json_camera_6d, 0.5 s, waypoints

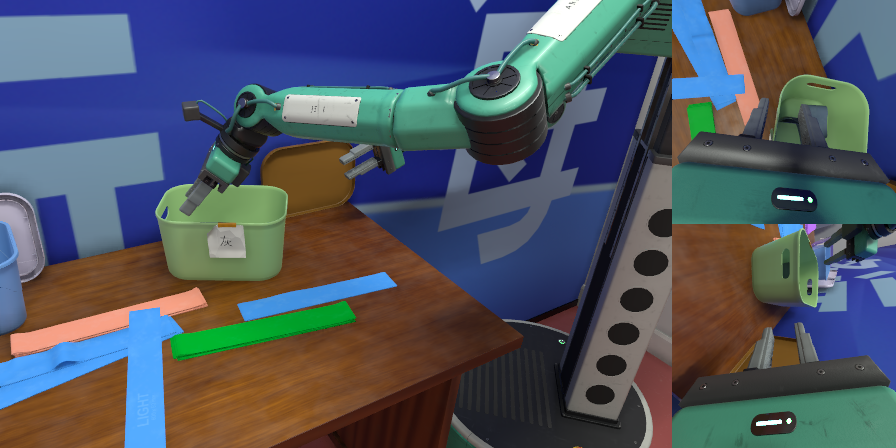R 27 -121 1140, -84 50 -22, -29 -74 -60, 28. L -249 -41 923, -65 66 38, -4 -53 85, 40. Camera 593, 5 -88 -48
{"right": {"position": [0.027, -0.121, 1.140], "rotation": [0.464, 0.442, -0.768, -0.290, -0.743, -0.603], "gripper": 0.028}, "left": {"position": [-0.249, -0.041, 0.923], "rotation": [-0.759, -0.538, -0.366, -0.037, -0.525, 0.850], "gripper": 0.040}}

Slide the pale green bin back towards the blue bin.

{"right": {"position": [0.027, -0.121, 1.140], "rotation": [0.464, 0.441, -0.768, -0.290, -0.743, -0.602], "gripper": 0.028}, "left": {"position": [-0.260, 0.016, 0.955], "rotation": [-0.759, -0.538, -0.366, -0.037, -0.525, 0.850], "gripper": 0.040}}
